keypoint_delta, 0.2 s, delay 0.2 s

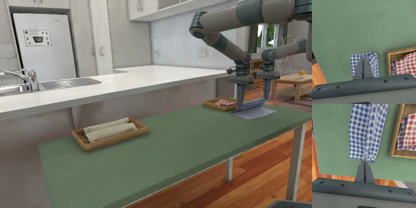R 687 332 1323, 1 100 0, -49 1 87, 2. L 472 333 1197, 0 100 0, -50 0 87, 2. Base. Camera 413, -1 25 97, 100 5 0

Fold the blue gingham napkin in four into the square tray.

R491476515503499496499500503 L490475518498500504502500496 B500500500
